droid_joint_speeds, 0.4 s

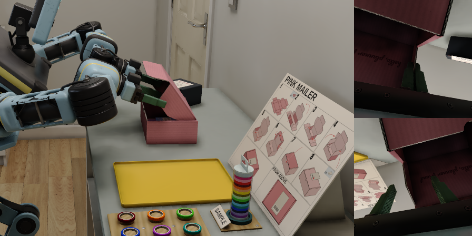R joints 149 37 -96 132 36 -89 98, 576 -115 140, 94 3 -34, -2 100 3, 75. L joints 147 30 -96 124 36 -90 99, 600 88 133, 94 0 -35, -2 100 -5, 2. Torso joints 204. Base. Camera 330 -1576 599, 19 92 -33, 98 -19 5

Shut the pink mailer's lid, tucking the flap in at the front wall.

[0.06, 0.74, 0.40, -0.03, 1.02, 0.77, -1.62, 0.31, 0.00, 0.00, 0.00, 0.00, 0.00, 0.00, 0.00, 1.00, 0.000, 0.000, 0.000, 0.000]
